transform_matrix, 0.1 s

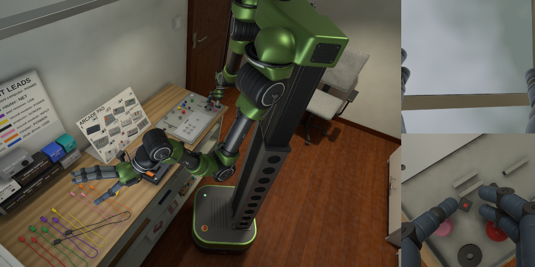R 161 -573 49, 41 9 -91, 54 -82 16, 23, tips 0 -20 146, 12 20 147, -12 19 146. L 565 486 565, 87 48 -12, -11 -6 -99, 126, tips 0 75 145, 12 -74 147, -12 -74 147. Base. Camera 277 833 1184, -3 -70 -72, -100 -3 7
right matrix: 0.733 0.542 0.411 0.161 0.558 -0.825 0.094 -0.573 0.390 0.160 -0.907 0.049; gripper: 0.023; thumb: 0.000 -0.020 0.146; index: 0.012 0.020 0.147; middle: -0.012 0.019 0.146
left matrix: 0.480 -0.111 0.870 0.565 -0.878 -0.057 0.476 0.486 -0.003 -0.992 -0.125 0.565; gripper: 0.126; thumb: 0.000 0.075 0.145; index: 0.012 -0.074 0.147; middle: -0.012 -0.074 0.147
base: 0.000 0.000 0.000

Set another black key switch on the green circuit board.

right matrix: 0.726 0.548 0.415 0.161 0.562 -0.821 0.101 -0.573 0.396 0.160 -0.904 0.026; gripper: 0.022
left matrix: 0.480 -0.111 0.870 0.565 -0.877 -0.058 0.476 0.486 -0.002 -0.992 -0.125 0.565
